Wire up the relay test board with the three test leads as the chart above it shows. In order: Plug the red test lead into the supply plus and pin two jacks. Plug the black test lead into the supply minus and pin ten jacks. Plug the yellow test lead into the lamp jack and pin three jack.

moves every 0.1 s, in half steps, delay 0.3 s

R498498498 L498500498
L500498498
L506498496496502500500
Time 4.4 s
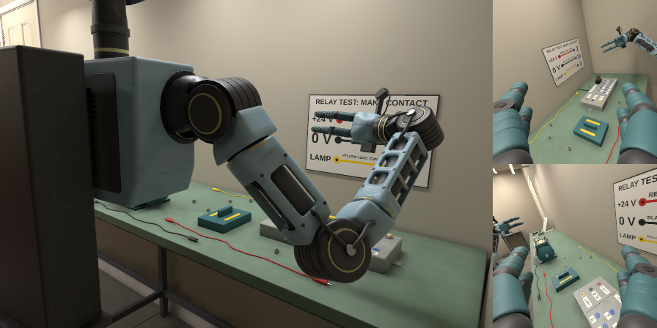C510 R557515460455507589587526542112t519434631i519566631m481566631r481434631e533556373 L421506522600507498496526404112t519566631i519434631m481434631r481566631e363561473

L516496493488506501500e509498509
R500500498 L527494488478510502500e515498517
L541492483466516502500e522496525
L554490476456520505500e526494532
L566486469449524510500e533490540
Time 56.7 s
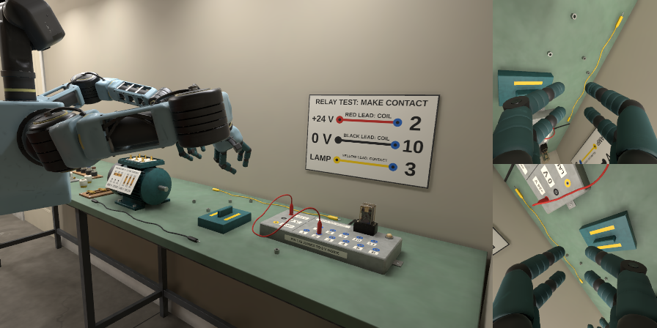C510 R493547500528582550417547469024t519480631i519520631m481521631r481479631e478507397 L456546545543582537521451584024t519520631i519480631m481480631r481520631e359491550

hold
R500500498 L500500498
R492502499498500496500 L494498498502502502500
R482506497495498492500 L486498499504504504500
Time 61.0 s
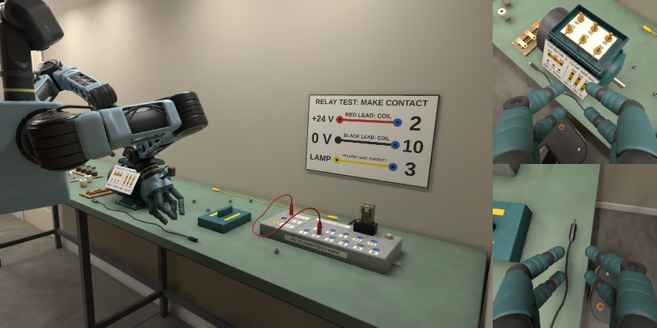C510 R445586492550582472452500412024t519480631i519520631m481521631r481479631e462508454 L389544539498582557600500503024t519520631i519480631m481480631r481520631e330481551

L500498496
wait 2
R504500496498500496500
R508504493495500492500
R517508489491500485500
R525512486488500477500
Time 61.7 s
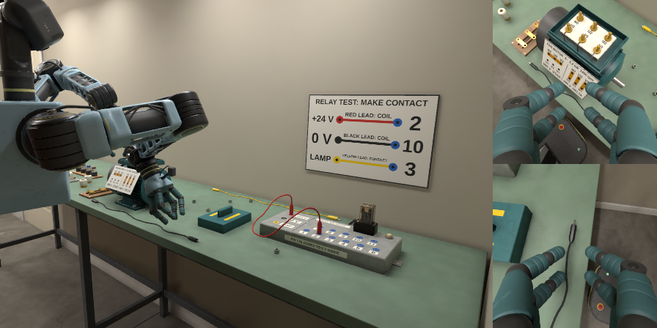C510 R445586492550582472452500412024t519480631i519520631m481521631r481479631e462508454 L389544539498582557600500503024t519520631i519480631m481480631r481520631e330481551

R533516484484500469500
R537518481481500463500
R539520481479498461500
R539522481479498461500
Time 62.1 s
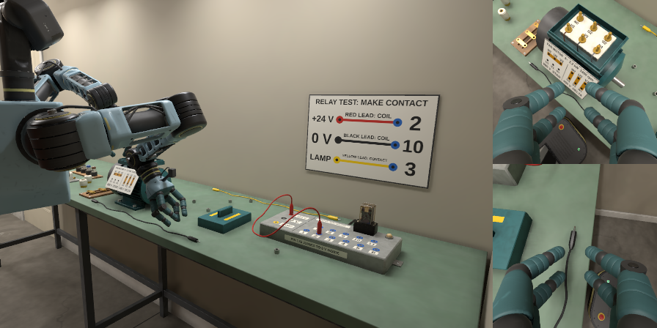C510 R448587491556576469452500412024t519480631i519520631m481521631r481479631e461509456 L389544539498582557600500503024t519520631i519480631m481480631r481520631e330481551

R537522481481498463500
R531522484484498469500
R523520486488498477500
R515520491493500484500
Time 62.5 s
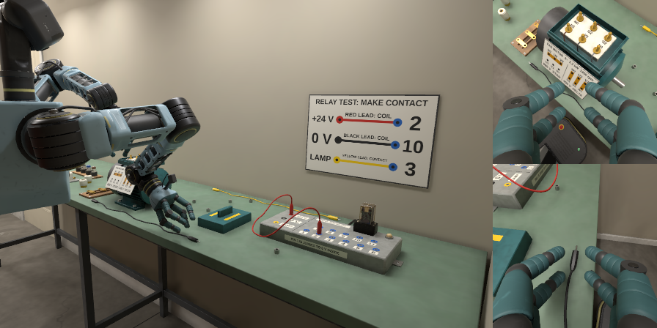C510 R455590488572558461452500412024t519480631i519520631m481521631r481479631e455513462 L389544539498582557600500503024t519520631i519480631m481480631r481520631e330481551

R508516493
R502512496
hold
R500502498500500500500
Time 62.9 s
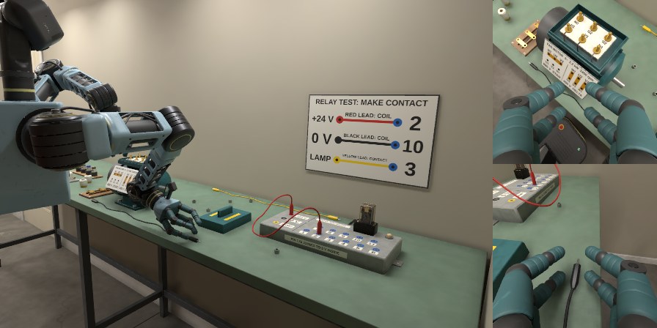C510 R460594485580542457453500412024t519480631i519520631m481521631r481479631e451519465 L389544539498582557600500503024t519520631i519480631m481480631r481520631e330481551

hold
hold
hold
hold
R500502496
